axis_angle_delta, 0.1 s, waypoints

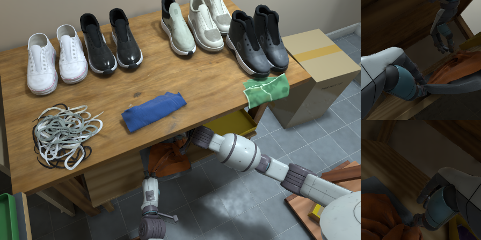R 930 90 429, 30 7 -95, 92 23 31, 25, tips 21 33 153, 30 80 154, 6 76 155. L 766 274 390, 67 -17 -72, -70 18 -69, 0, tips 22 -50 154, 30 -70 155, 6 -66 155. Base. Camera 342 345 1495, 50 -25 -83, -43 -90 1

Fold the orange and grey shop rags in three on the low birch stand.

right position: 0.0 0.0 0.0; rotation: -0.47 0.44 -0.77 0.5; gripper: 1.7; thumb: 0.0 0.4 0.0; index: 0.0 -0.4 0.0; middle: 0.0 -0.6 0.0
left position: 0.1 0.0 0.0; rotation: 0.13 0.96 0.25 0.8; thumb: 0.2 -1.9 -0.7; index: -0.1 1.3 -0.4; middle: 0.1 0.6 -0.3
base: 0.1 0.1 0.0
